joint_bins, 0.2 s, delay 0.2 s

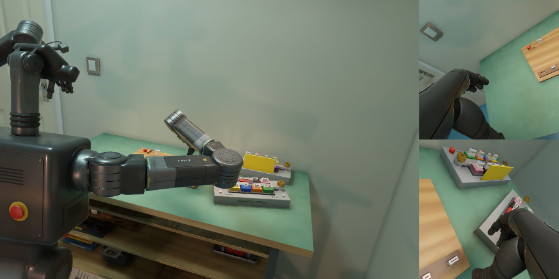R joints 94 66 -73 114 54 -114 102, 483 -400 102, 1 -2 -100, 41 -91 2, 44, tips 15 4 124, 15 82 126, 6 44 75, -10 40 66, -22 39 59. L joints 133 35 -62 110 96 -115 75, 386 124 361, 0 0 -100, -100 0 0, 96, tips 15 12 123, 21 -106 124, 4 -106 125, -13 -107 122, -28 -104 102. Torso joints 173. Base. Camera -558 -544 598, 93 10 -34, 14 -99 9

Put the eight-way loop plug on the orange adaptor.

132 115 122 128 126 135 121 59 128 133 128 128 127 128 128 128 128 128 128 128 128 128 128 129 128 128 127 128 127 128 255 128 128 128 128 128 128 128 128 128 128 128 128 128 128 128 127 128 128 128
